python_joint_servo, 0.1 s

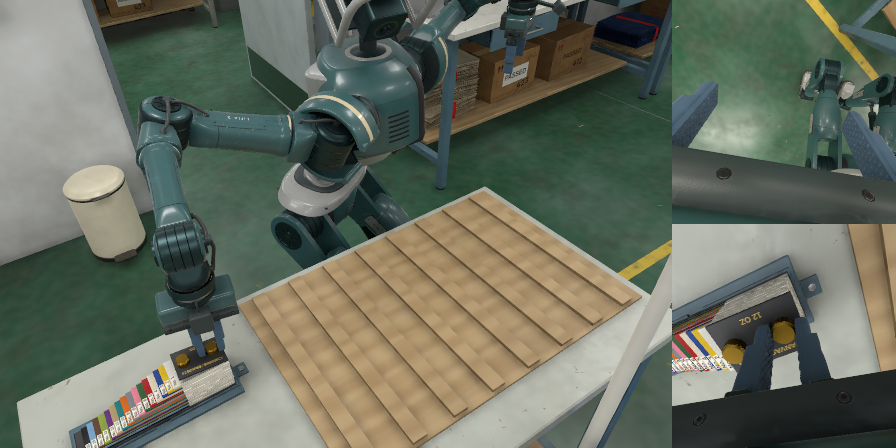R joints 65 141 -78 99 -72 82 0, 55 -653 899, 0 -2 -100, 66 75 -2, 21. L joints 171 83 -133 125 -61 115 -135, 273 359 1014, 1 1 -100, 1 -100 -1, 110. Torso joints 264. Base. Camera 518 -1000 1570, -40 66 -63, 88 47 -6
right.servo_j([1.128, 2.465, -1.370, 1.732, -1.261, 1.426, 0.004])
right.gripper.move(0.021)
left.servo_j([2.978, 1.457, -2.327, 2.189, -1.073, 2.011, -2.348])
left.gripper.move(0.110)
torso.move(0.264)
base.move(0.000, 0.000, 0.000)

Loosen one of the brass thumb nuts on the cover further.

right.servo_j([1.171, 2.451, -1.365, 1.728, -1.297, 1.471, -0.454])
right.gripper.move(0.000)
left.servo_j([2.978, 1.455, -2.326, 2.188, -1.071, 2.011, -2.347])
